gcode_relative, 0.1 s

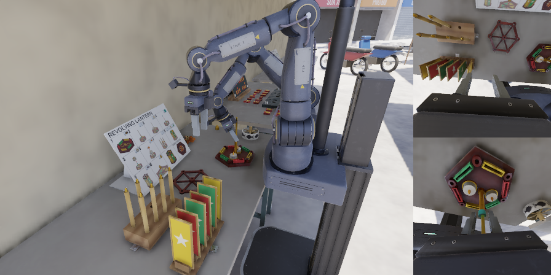R 352 -53 938, -42 -24 -88, 49 -87 0, 28. L 342 349 1148, 0 0 -100, -1 -100 0, 46. Base. Camera 8 988 1460, 40 -81 -43, -90 -43 -2

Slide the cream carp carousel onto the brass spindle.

T1 G91 G1 X0.4 Y-0.5 Z10.6 A-0.1 B0.1 C0.0 S37.6
